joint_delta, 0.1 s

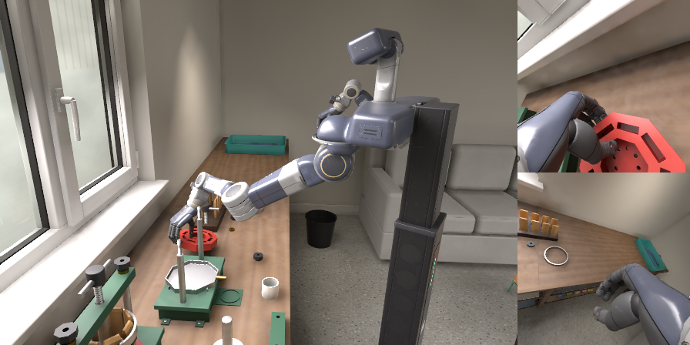R joints 85 82 -49 114 78 -100 30, 398 -377 404, 0 0 -100, 99 -17 0, 16, tips 15 31 124, 23 63 126, 6 62 126, -10 40 66, -22 39 59. L joints 20 62 -73 45 26 -79 90, 651 269 73, -4 -7 -100, -47 -88 8, 34, tips 16 -21 125, 20 -70 125, 4 -70 125, -12 -69 121, -28 -66 109. Torso joints 612. Base. Camera -290 1072 735, 56 -77 -31, -81 -59 1

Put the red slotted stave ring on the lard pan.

R501500501501501499500499t500500500i500499499m500500500r500500500l501500500 L551520508538517479459485t499467488i500517495m500509497r500504499l500499500 B500500500
